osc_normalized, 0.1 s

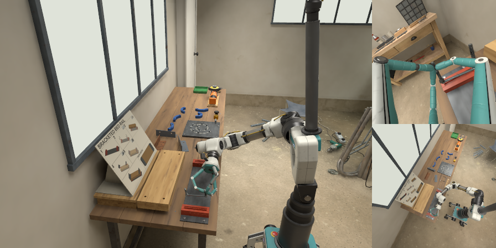R 507 284 126, 7 92 -38, 50 -36 -78, 1, tips 0 -6 164, 9 5 165, -4 0 165. Base. Camera 432 1161 907, 16 -89 -43, -98 -18 0

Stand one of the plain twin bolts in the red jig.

[-0.001, 0.017, -0.064, 0.007, -0.014, 0.004, 0.89, 0.000, 0.000, 0.000, 0.000, 0.000, 0.000, 0.000, 0.000, 0.000, 0.000, 0.000, 0.000]
